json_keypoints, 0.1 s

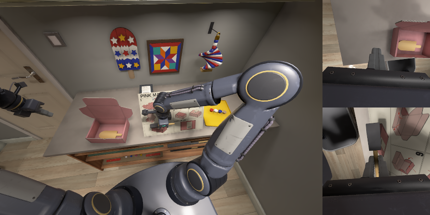R 362 -134 144, 11 -4 -99, 97 -19 12, 9. L 550 435 241, 20 -21 -96, -31 -94 14, 0. Base. Head -18 50. Camera 46 -23 701, 61 -20 -77, -31 -95 0
{"right": {"points": [349.1, -129.5, 263.0, 348.2, -131.0, 142.1, 376.4, -136.5, 145.5]}, "left": {"points": [525.5, 460.2, 355.8, 546.8, 425.5, 242.5, 553.0, 444.3, 239.7]}, "base": [0.0, 0.0, 0.000], "head": [-0.315, 0.872]}

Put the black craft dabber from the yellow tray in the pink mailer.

{"right": {"points": [363.0, -62.2, 260.0, 366.0, -64.0, 139.3, 392.6, -69.9, 143.2]}, "left": {"points": [525.5, 460.2, 355.8, 546.8, 425.5, 242.4, 553.0, 444.3, 239.6]}, "base": [0.0, 0.2, 0.000], "head": [-0.314, 0.872]}
